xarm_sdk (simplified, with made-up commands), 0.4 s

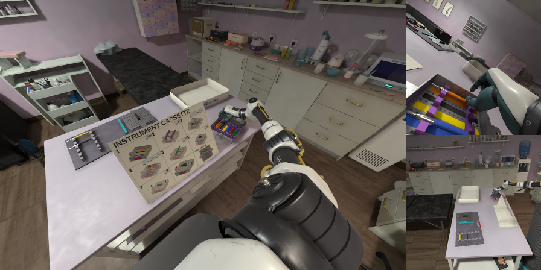R 511 -601 57, 50 18 -85, 83 20 53, 5, tips 16 32 125, 16 61 125, 7 44 65, -10 41 58, -22 41 52. Base. Head -40 45. Camera 67 -59 624, 52 -45 -73, -64 -77 1
arm.set_servo_cartesian([510.6, -601.4, 56.6, 148.2, -3.0, 105.5])
arm.set_gripper_position(46)
arm.move_thumb(16.2, 32.0, 124.6)
arm.move_index(16.0, 60.7, 125.3)
arm.move_middle(6.7, 43.8, 64.9)
arm.move_ring(-10.2, 41.2, 57.7)
arm.move_little(-22.0, 40.7, 51.8)
base.move(0.0, 0.0, 0.0)
head.move(-40.1, 45.1)

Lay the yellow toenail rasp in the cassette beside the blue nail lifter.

arm.set_servo_cartesian([546.1, -599.6, 142.8, 149.7, -2.6, 101.4])
arm.set_gripper_position(57)
arm.move_thumb(15.5, 31.1, 123.9)
arm.move_index(15.6, 62.3, 125.3)
arm.move_middle(6.7, 42.5, 70.2)
arm.move_ring(-10.2, 40.2, 63.4)
arm.move_little(-20.8, 38.8, 59.3)
base.move(-0.1, -0.1, 0.0)
